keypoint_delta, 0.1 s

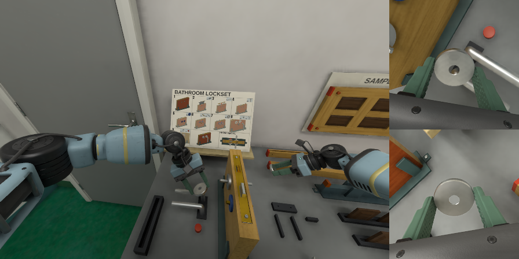R 372 510 419, -69 67 27, 54 22 81, 54. L 17 473 307, 44 87 -25, -90 40 -19, 55. Base. Head 2 35. Camera 1431, 0 57 82, 100 0 0

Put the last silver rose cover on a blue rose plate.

R500501501505502508495498492 L500500501509497502491505498 B456519473 E500500
